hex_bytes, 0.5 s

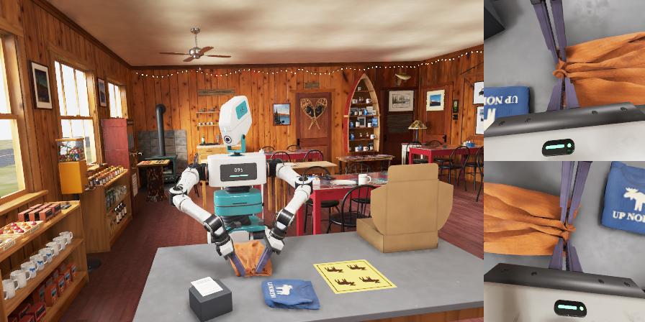R -20 652 1290, 44 89 13, 12 8 -99, 7. L 49 651 1302, -47 88 1, -13 -8 99, 6. Base. Camera 672, 0 13 99, 100 4 0

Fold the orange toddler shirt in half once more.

86D7A77427C38037E9F2D85C83E7408237F4807F7D800800800
